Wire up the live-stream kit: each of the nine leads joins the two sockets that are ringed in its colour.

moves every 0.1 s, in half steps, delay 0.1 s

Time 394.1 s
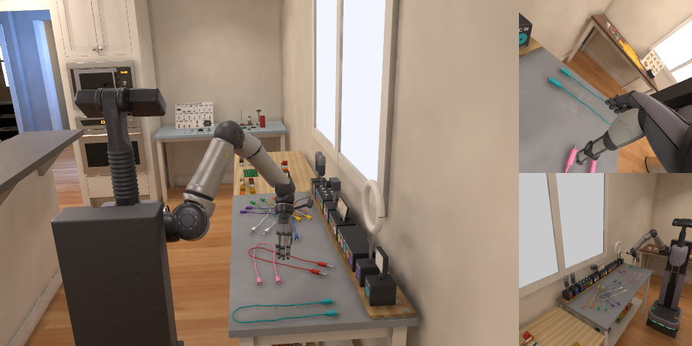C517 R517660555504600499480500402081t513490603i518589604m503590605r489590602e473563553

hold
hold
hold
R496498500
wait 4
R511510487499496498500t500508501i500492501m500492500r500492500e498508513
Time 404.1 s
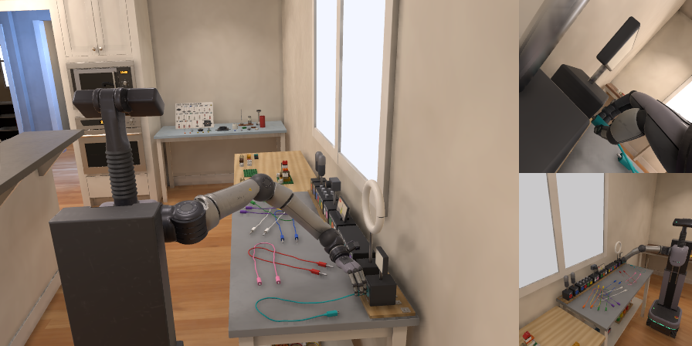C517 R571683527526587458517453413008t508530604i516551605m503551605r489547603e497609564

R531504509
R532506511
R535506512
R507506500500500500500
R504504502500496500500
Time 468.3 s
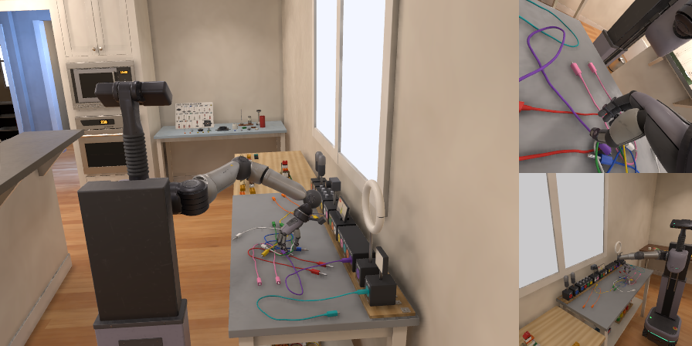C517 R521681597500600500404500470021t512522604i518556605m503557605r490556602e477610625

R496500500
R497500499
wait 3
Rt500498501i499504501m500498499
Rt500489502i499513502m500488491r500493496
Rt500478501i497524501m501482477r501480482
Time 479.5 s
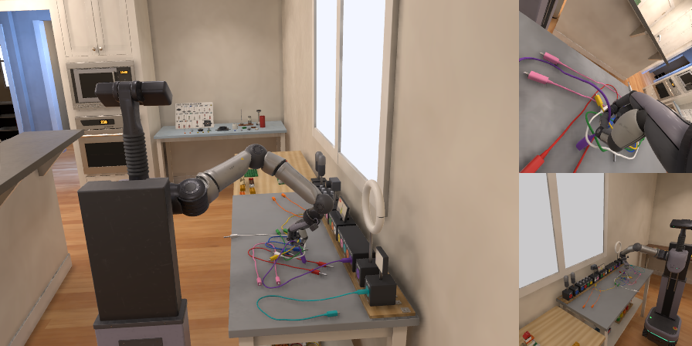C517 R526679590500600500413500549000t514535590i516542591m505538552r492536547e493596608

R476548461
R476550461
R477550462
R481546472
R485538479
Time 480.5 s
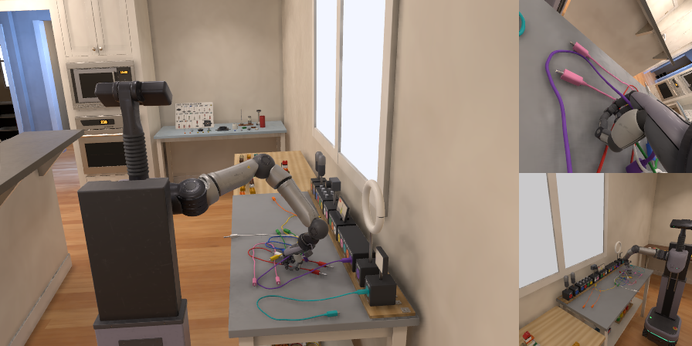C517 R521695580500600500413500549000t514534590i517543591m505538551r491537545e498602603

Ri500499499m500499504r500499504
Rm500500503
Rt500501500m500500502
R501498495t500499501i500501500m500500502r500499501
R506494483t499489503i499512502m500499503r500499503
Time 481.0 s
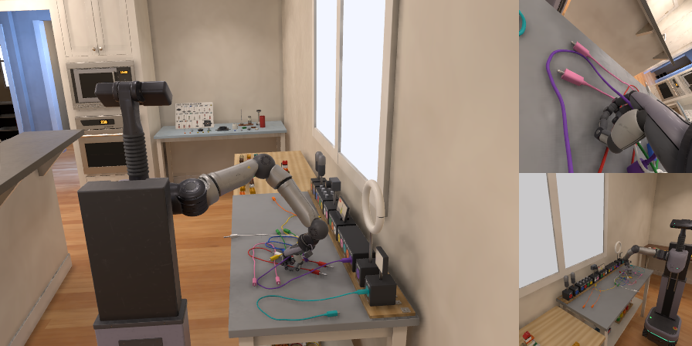C517 R521695580500600500413500549000t514533589i517543591m505537557r491535550e498602603

R510492470t498479503i498523502m500500505r500499504
R512490465t498478501i496525500m500500505r500499505
R513492464t499484500
R513492464t500493498i498507498
R512490469
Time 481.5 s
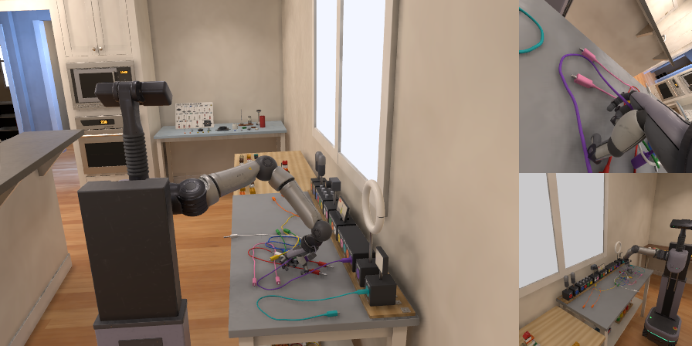C517 R524694573500600500413500549032t512509592i513570592m505537562r491533556e500604599

R509490476
R504488484i500499500
R502488487
R500480493
R499464494
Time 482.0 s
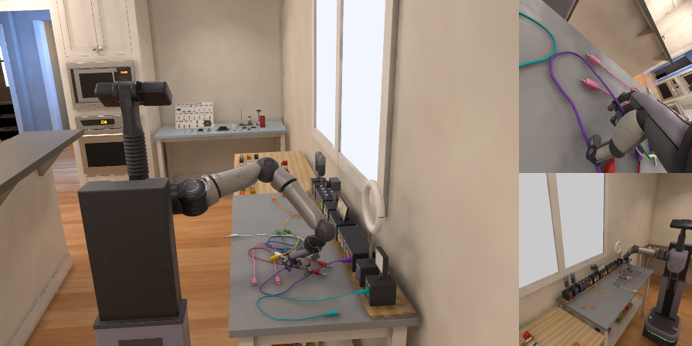C517 R525692569500600500413500549032t513509591i513570591m505537562r491534556e501604598

R500450496
R498442497
R498442497
R498442497
R498440497
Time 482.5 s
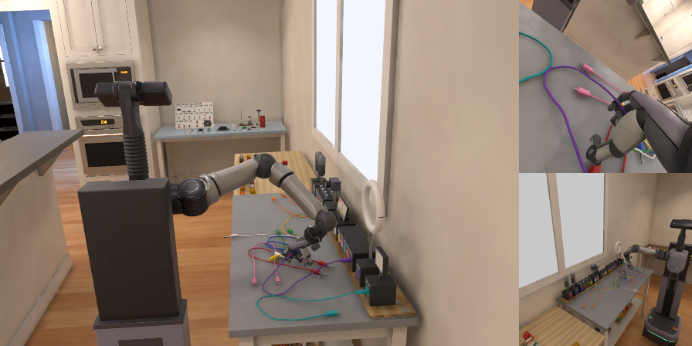C517 R525682568501600500413501549032t513509591i513570591m505537562r491534556e499601601

R498440497e490476506
R498450497
R499468498
Rr501500499
hold
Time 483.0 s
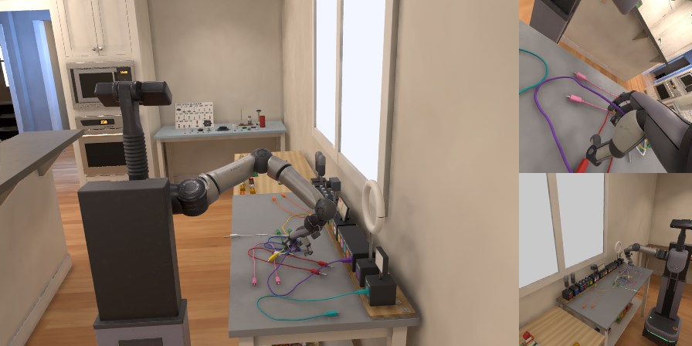C517 R525672568501600500413501549032t513509591i513570591m505537562r492534556e497597602

hold
Rr500501500
R497502499
R499520498
R498542497
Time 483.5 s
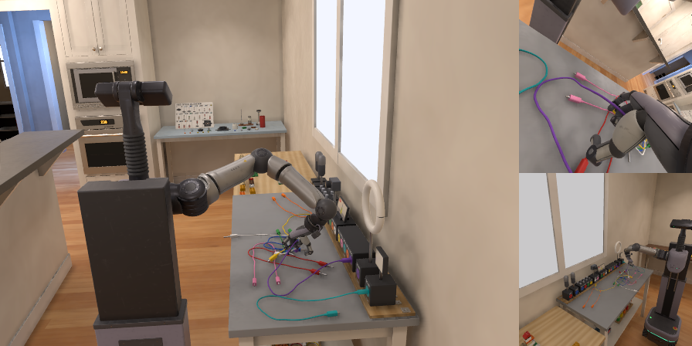C517 R525673568500600500413500549032t513509591i513570591m505537562r492534555e497597602

R500562496
R499570494r499499500
R497564495
R498550497
R496532498
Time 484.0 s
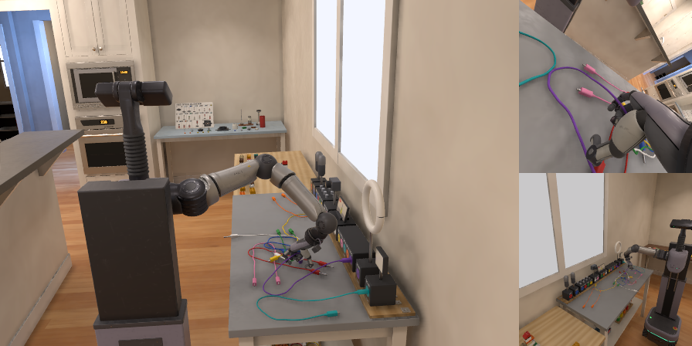C517 R525685567500600500413500549032t513509591i513570591m505537562r491534555e500601599

R497520499
hold
R500504500
hold
hold
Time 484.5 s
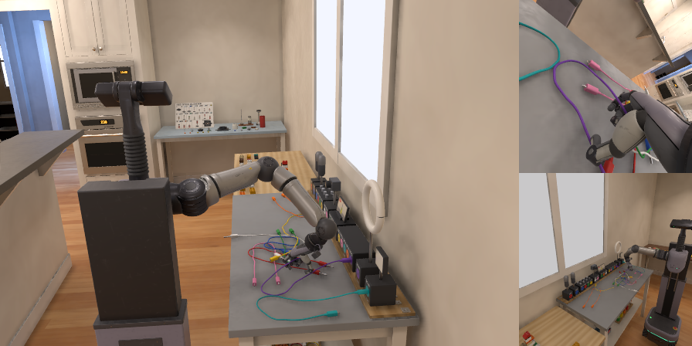C517 R525689567500600500413500549032t513509591i513570591m505537562r491534555e501603598

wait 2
Rt501499503i500502504m500500503r501500501
Rt502494509i501508511m499504519r500499511
Rt501488512i503515512m498524536r499506532
Rt500484509i504513508m499544536r498537544
Rt501487504i504509502m499543522r498552534
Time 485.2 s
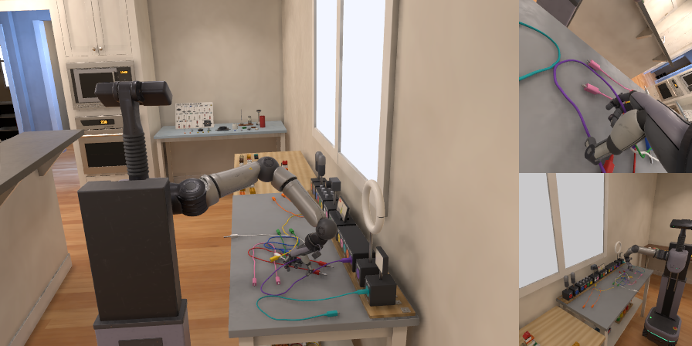C517 R526689567500600500413500549054t514500602i514583603m504549592r491534579e501603597

Rt499494500m500531506r499544514
Rt499497499m500515500r500525500
Rr500511498
Rt499499500
hold
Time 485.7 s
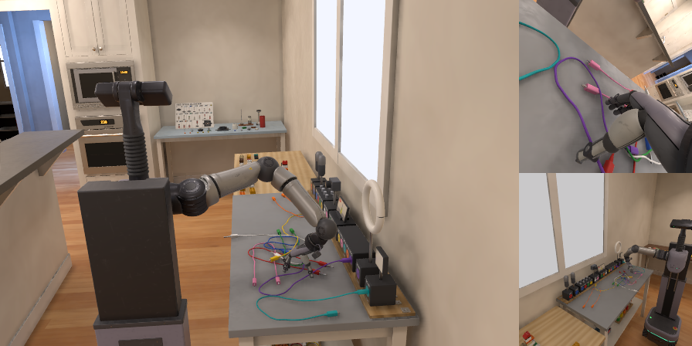C517 R526689567500600500413500549081t513490603i518589604m503589605r489588603e501603597

hold
hold
R498480501500502500500t500508501i500488501m500491500r500492500
R499464505500508500500t500512501i500484501m500487500r500488500
R501458521500528500500t500512500i500486500m500488500r500489500
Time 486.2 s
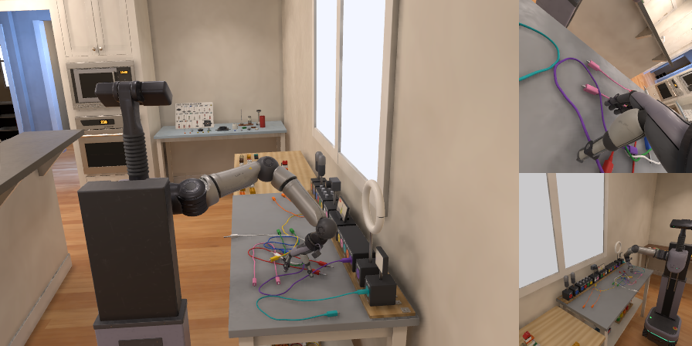C517 R526686567500600500413500550071t513497604i518578605m503582605r489582602e501603598

R501466537500550500500t500512500i500488500m500488500r500489500
R504478549500566500500t500513500i500487500m500488500r500489500
R504486554500574500500t500513500i500493500m500488500r500489500e487474510
R505492555500576500500t500510500i500495500m500493500r500489500
R505494558501576502500t500503500i500497500m500495500r500495500
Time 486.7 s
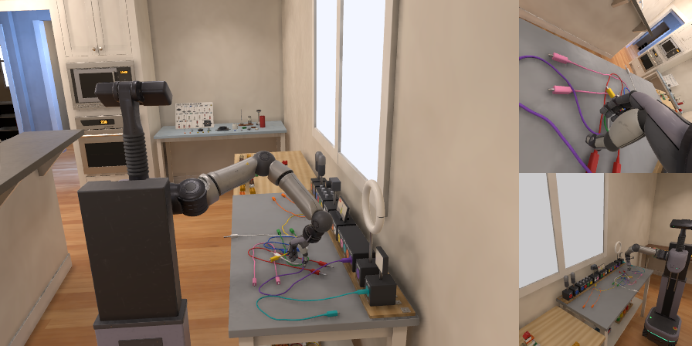C517 R527682576500600499443501582036t513515604i517563605m504564605r489565602e498598601

R506494557501574502500t500503500m500497500r500496500
R505494555500572500500m500499500
R504498546500562500500t500511498i500494499m500497499
R501502537500550500500t500503500i500498500m500499500
R500510523500532500500t500499500i500501500
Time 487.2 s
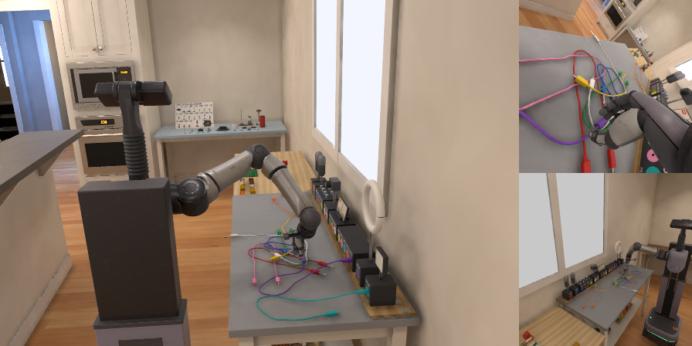C517 R528681587499600500487500599024t513522604i517557605m504560605r489561602e493593605

R500516512500518500500
R499514505502508499500
hold
hold
hold
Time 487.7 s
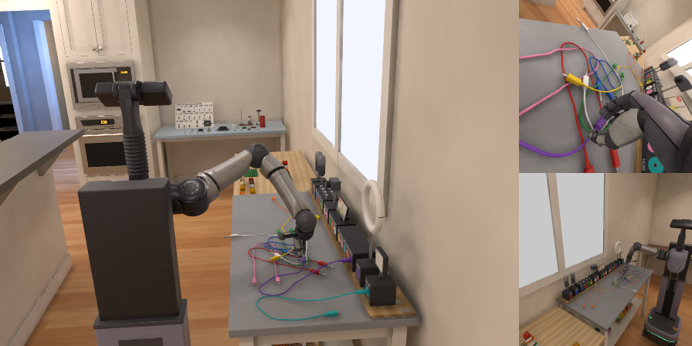C517 R528684588500600500496500600029t513519604i517560605m504561605r489561602e493593606

Ri500501500
Rt500496501i500505501m500496498r500499499
Rt500488502i499514502m500486489r501489494
Rt500478501i497519501m501477473r501477481
Rt500476498i496522497m502482466r502475465
Rt500483497m501491471r503486463
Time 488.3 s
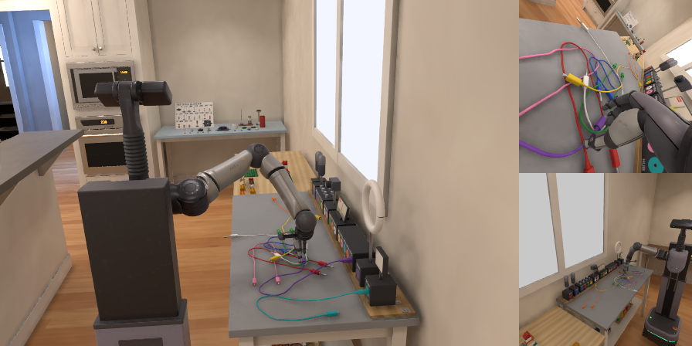C517 R528684588500600500496500600049t513498606i515581606m505538579r491538582e493593606

Ri498508498m501498487r501497477
Rm500499495r499501490
Rm500500497r500500495
Rt500503501i500498501
R500500500t500510499i499492500
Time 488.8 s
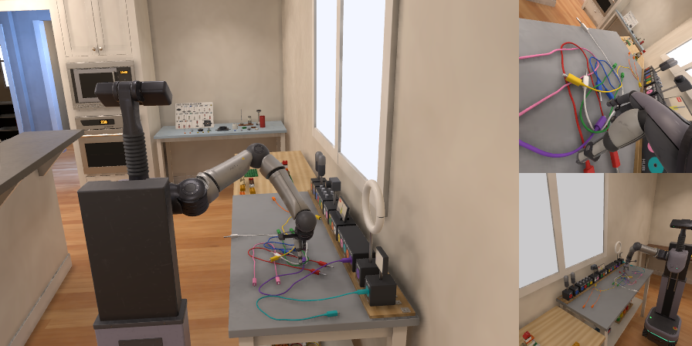C517 R528684588500600500496500600060t512490603i513588604m505536563r492534556e493593606

R500504500t500514495i499489496
R500506500t500513489i500487490
R500508500500498500500t501510488i501488488
R502508499t501510491i501490491
R502508499t501511496i501490496
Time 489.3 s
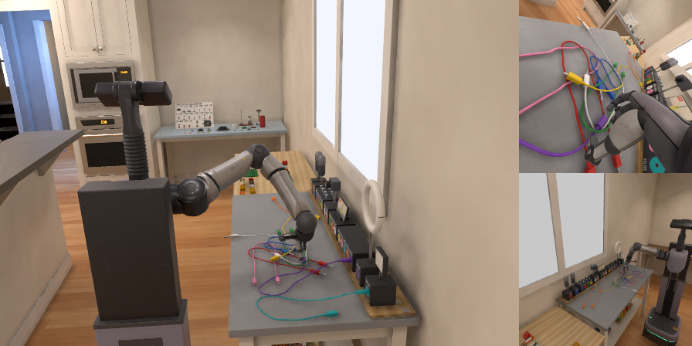C517 R528685588500600500495500600029t513510592i513568593m505536562r492534555e494594605

R502508499t501509498i501491499
R500508500499498498500t501511500i501488500
R500508500i501495500
R500508500t500505500i500495500
R501516502500498500500i500499500
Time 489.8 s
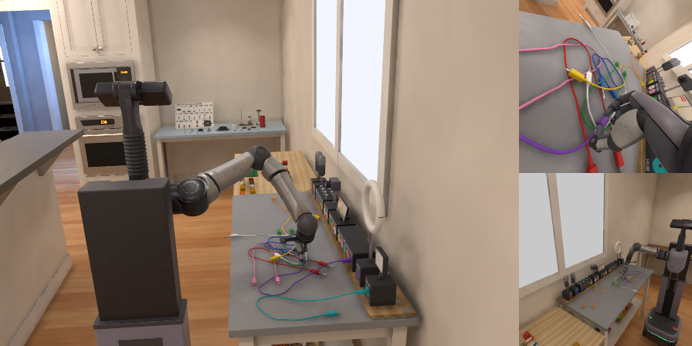C517 R529687588500600500494500600010t514524591i514556592m505536562r492534555e495595604

R503528501t499497499i501493498m500500499r500500499
R503534501t500499500i500498500m500501500r500499500
R502536499t500501499i500498499r500499500
R500528500t501508497i501494497m500500499r500500499
R497520499t501503500i500501500m500500501r500501500
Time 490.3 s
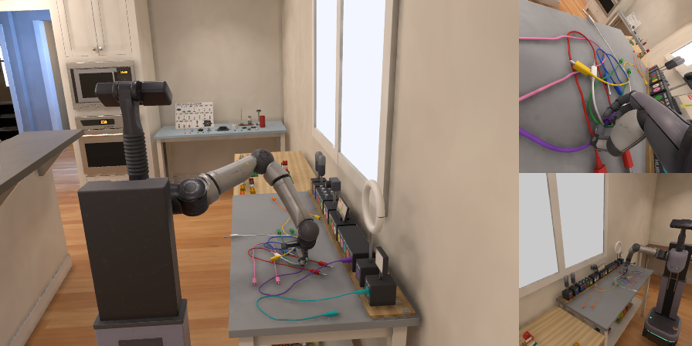C517 R530694588500600500493500600006t514526590i515551590m505537562r492533555e497598602

R497512499t500499501
Rt500498502m500500501r500500501
hold
hold
hold
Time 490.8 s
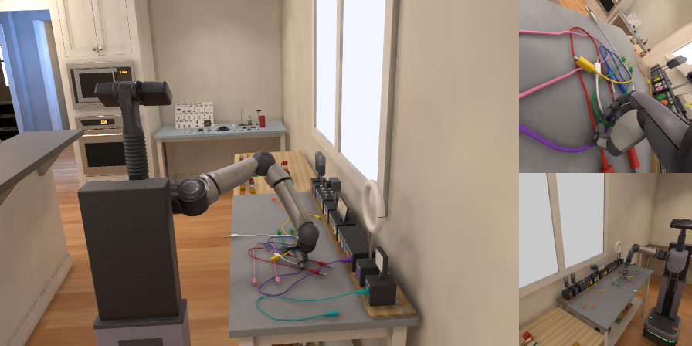C517 R530695588500600500493500600006t515526591i515553591m505537562r492534555e498599601

Rt500503499i500499500
Rt500506499i500496500
R498498501
Rt500503500i501495500
Rt500502500i501495500
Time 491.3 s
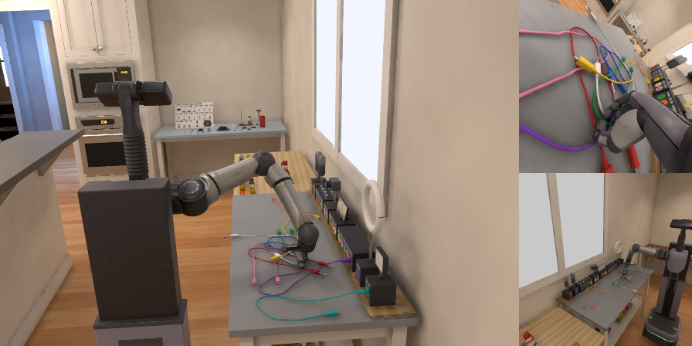C517 R530695588500600500493500600000t515531590i515549591m505537562r492534555e498599601

Rt500502500i501495500
Rt500503500i500495500
Rt500503500i500495499
Rt500504500i501495499
Rt500501499i500499499
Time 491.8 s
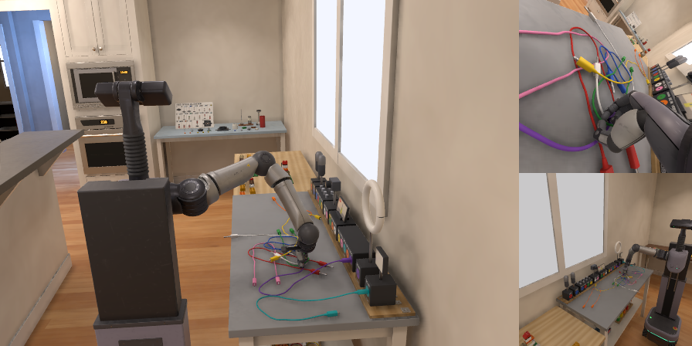C517 R530695588500600500493500600000t515532592i516545593m505537562r492534555e498599602

Rt500504497i501496497
Rt500507496i501493496m500500497r500500498
Rt501508496i502492495
Rr500500497
Rm500500497
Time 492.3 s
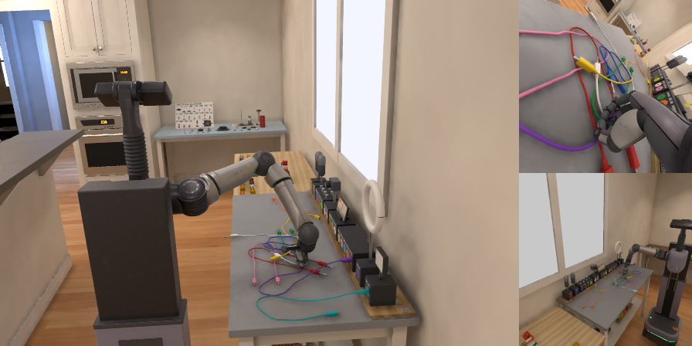C517 R530695588500600500493500600000t517532591i520544592m505537560r492534553e498599602

Ri497493496r500500498
Ri496494496m500500497r500500498
Rm500500497r500500498
Rr500500498
Ri500492495m500500498r500500498
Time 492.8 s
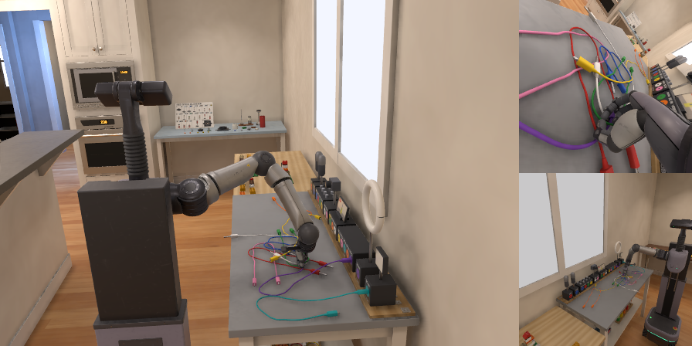C517 R530695588500600500493500600000t515532591i516544592m505537555r492534550e498599602

Rt501509495m500501498r500501498
Rt501513492i501487491
R498496501t500516490
R498492501i499487490r500501499
R498488504i502486490
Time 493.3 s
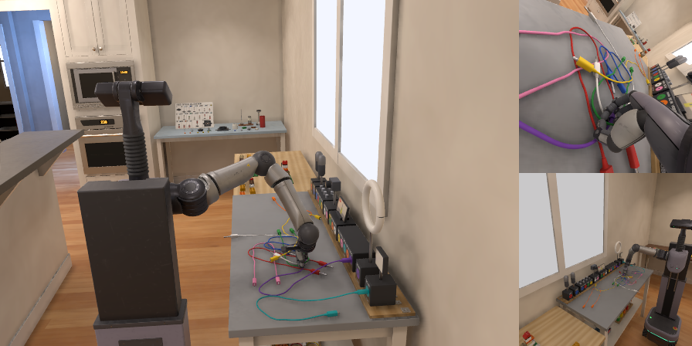C517 R530695588500600500493500600000t515533591i516544592m505538553r492535548e498599602

R498482504
R498478504r500501499
R498480504
R498484504e496488500
R499488503
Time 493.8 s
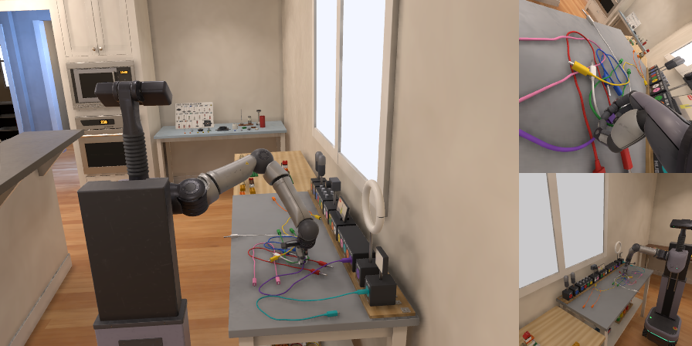C517 R529692589500600500493500600000t515533591i516544592m505538553r492536547e496597603

hold
R498496501
hold
hold
hold
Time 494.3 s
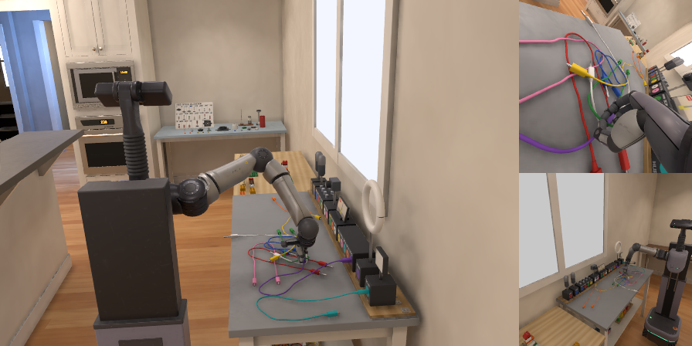C517 R529691589500600500493500600000t515533591i516544592m505538553r492536547e496596603

R497496507500494500500
R495492515500488500500
R493486523500480500500
R491484531500476500500
R490484541500470500500
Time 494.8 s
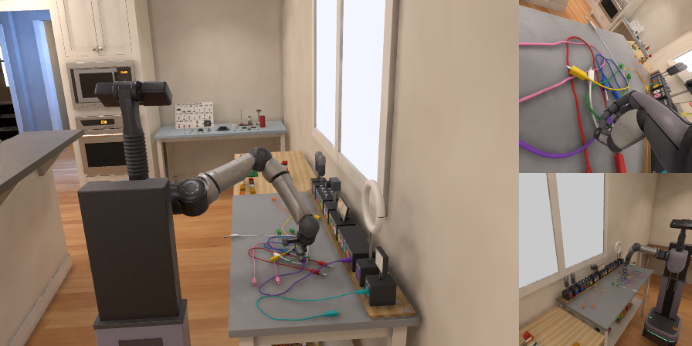C517 R529689592500600500484500599000t515533591i516544592m505538553r492536547e495595605

R489486551500466500500
R487492557500464500500
R488498558500466500500
R488504558500466500500
R490506557500468500500
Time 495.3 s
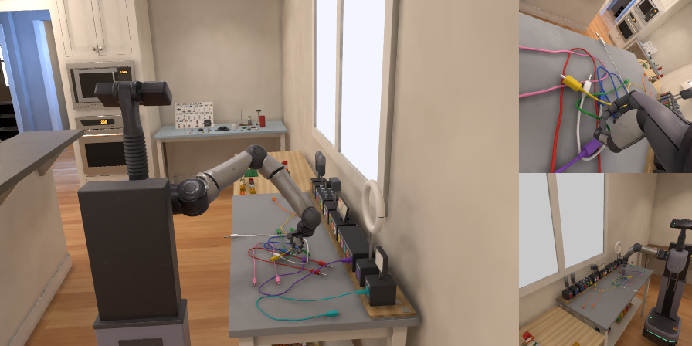C517 R527688603500600500461500592000t515533591i516544592m505538553r492536547e491595609

R491506547500472500500
R492506537500480500500
R493504527502486499500
R495502519502490499500
R497500511
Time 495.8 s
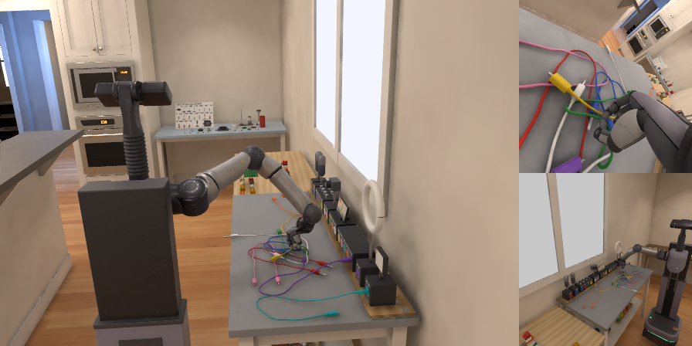C517 R525690611500600500447500585000t515533591i516544592m505538553r492536547e489597612

hold
hold
hold
R499500503499490498500
R501502506499478498500
R506504510500462500500
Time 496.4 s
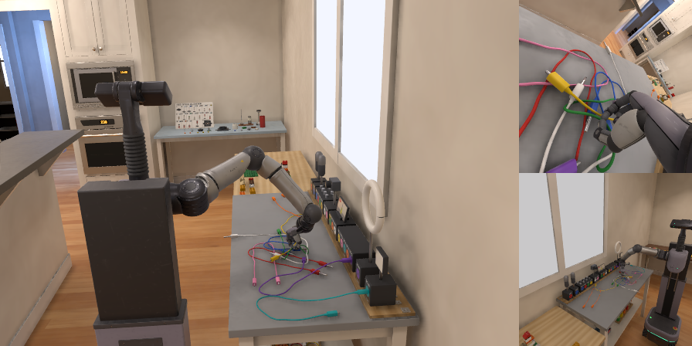C517 R526690612500600500444500583000t515533591i516544592m505538553r492536547e489597612

R510504513500452500500
R510504513500452500500
R507504512500460500500
R504502507500470500500
R501500506500480500500
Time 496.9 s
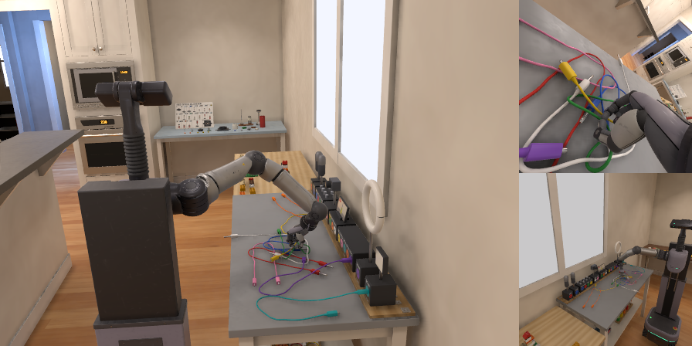C517 R528691615500600500422500562000t515533591i516544592m505538553r492536547e490602613

R501500502500488500500
hold
hold
R498498501
hold
hold
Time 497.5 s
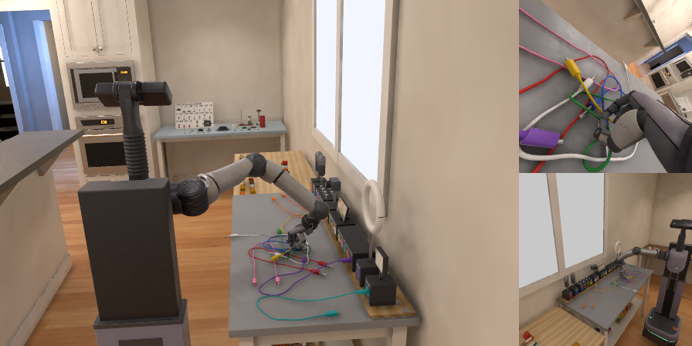C517 R528691615500600500417500556000t515533591i516544592m505538553r492536547e491603613

hold
R497500499t502515491
Rt500507496i501495495m500500501r500499502
Rt499491501i499512500m500500504r500498505
Rt498479501i497524500m500499505r500499506
R499496498t498476501i497525500m500499507r500499507
Rt498485499i498515499m500499506
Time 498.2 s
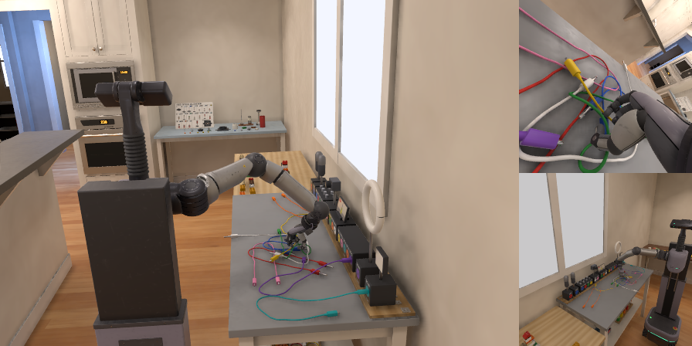C517 R528691615500600500417500556023t513515592i513565592m505537559r492535553e491603613

Rt499494499
R498498501
R498500501t500499500
hold
hold
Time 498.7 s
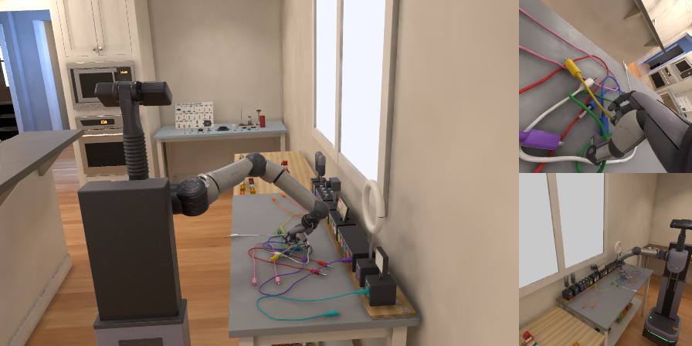C517 R528691615500600500417500556031t513509591i513570591m505536563r492534556e491603613

R497492499
R497468499e495478499
R497440499e488460500
R497420499
R499416498
R499438498
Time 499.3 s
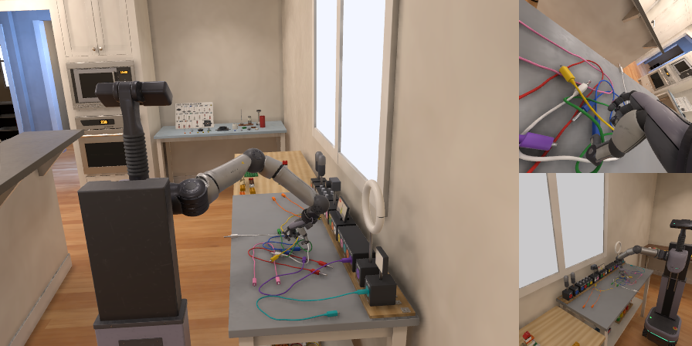C517 R528682615500600500418500557031t513509591i513570591m505536563r492534556e488596613

hold
R498488501
hold
hold
hold
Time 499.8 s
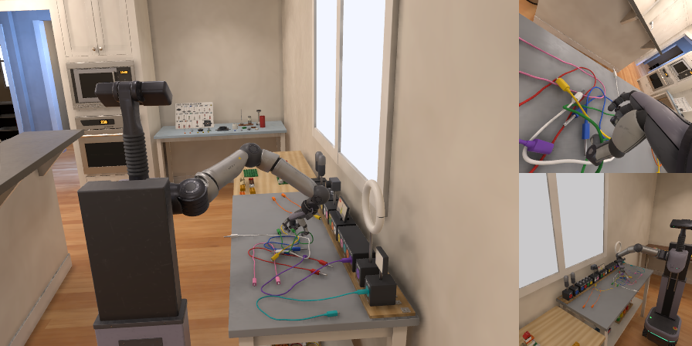C517 R528676615500600500418500557031t513509591i513570591m505536563r492534556e487594613

hold
Rt500500499
hold
hold
hold
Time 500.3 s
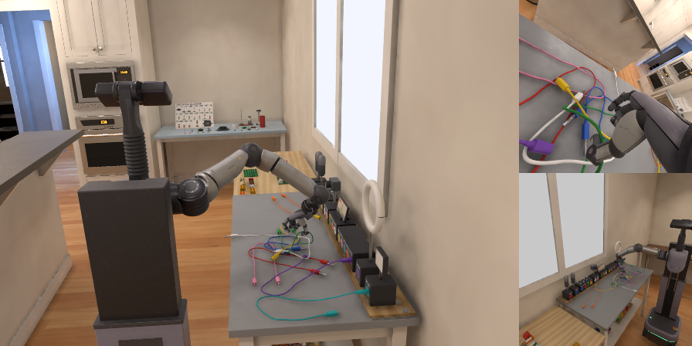C517 R528676615500600500417500556031t513510591i513570591m505536563r492534556e487594613

Rt501505499i501495500
Rt501505500
Rt500505500i500495500
Rt500503500i500495500
Rt500502500i500495500
Rt500502500i500495500
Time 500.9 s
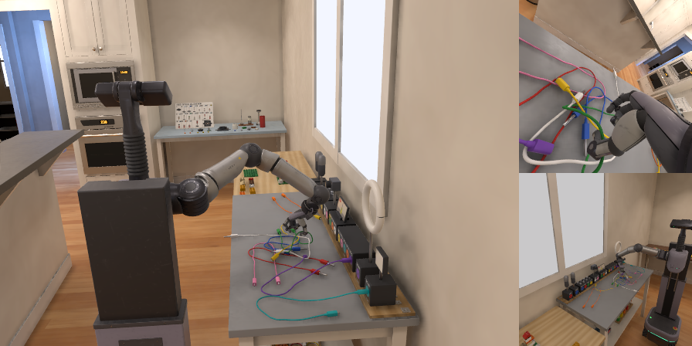C517 R528676615500600500417500556021t513516590i514563591m505536563r492534556e487594613

Ri500495500
Rt500502500i500495500
Rt501504500i501495500
Rt501504500i501495500
Rt501504500i501495500
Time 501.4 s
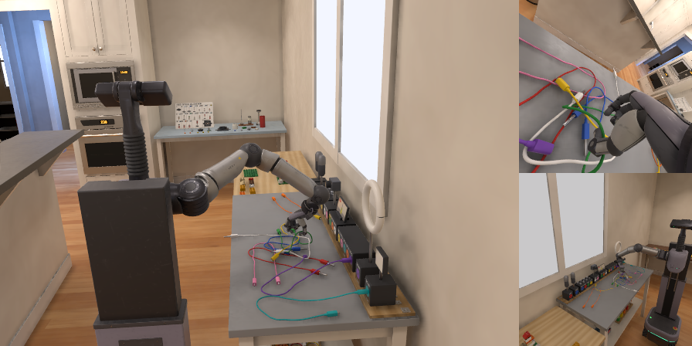C517 R528676615500600500417500556014t514519591i515555591m505536563r492534556e487594613

Rt500503500i500495500
Rt500504500i500495501
Ri500495500
Rt500504500i501495500
Rt500504500i501495500
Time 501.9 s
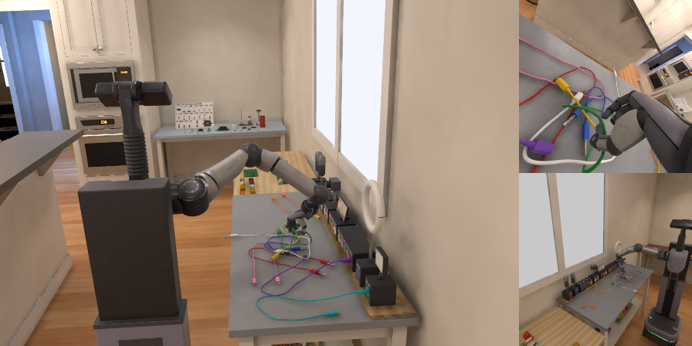C517 R528676615500600500417500556005t515525591i515548592m505536563r492534556e487594613

Rt500504500i501495500
Rt500504500i501495499
Rt500505499i501495498
Rt500505499
Rt500505499i500498499
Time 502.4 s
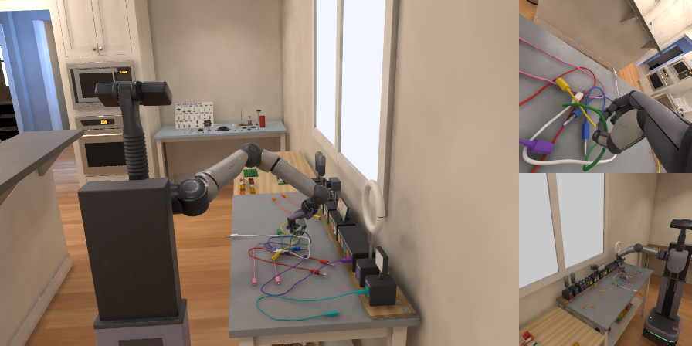C517 R528676615500600500417500556000t515530591i517540591m505536563r492534556e487594613

Rt500505499
Rt500505499
Rt500506499
hold
Rt500506499
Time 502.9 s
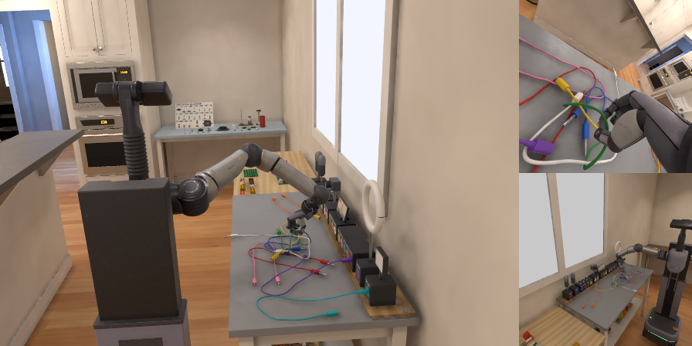C517 R528676615500600500417500556000t514533592i516542592m505536563r492534556e487594613

Rt501506498
R501500502t501507498
R507504508500498500500t501504497r500500499
R515510517500496500500t502506496i501494496m500500498r500500498
R525518527500494500500t502508494i501492494m500500497r500500497
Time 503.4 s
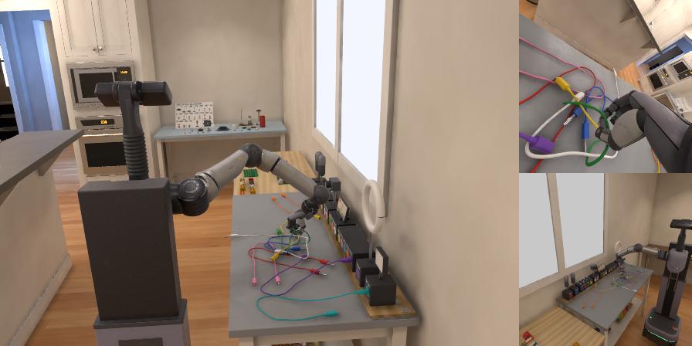C517 R529677616500600500417500556000t514535592i516543592m505536562r492534555e488595613

R532522534499492498500
R536526537m500500497r500500498
R538528536502494499500m500500497r500500498
R540530532502494499500r500500498
R542530526m500500497r500500498
